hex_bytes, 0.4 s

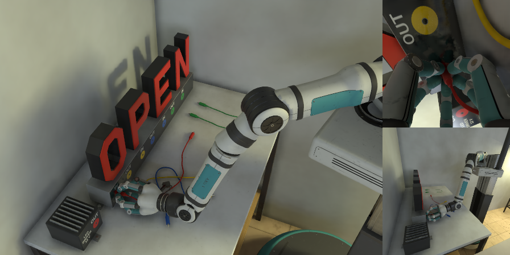R -230 1073 791, -91 20 37, -30 30 -90, 18, tips 0 -18 143, 17 -6 143, 10 15 143, -9 13 142, -15 -5 142. Base. Camera 1117, 0 70 72, 100 0 0

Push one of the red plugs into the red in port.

809806774800800800DE78008008008047FA80C800800800800800800800800800800800800
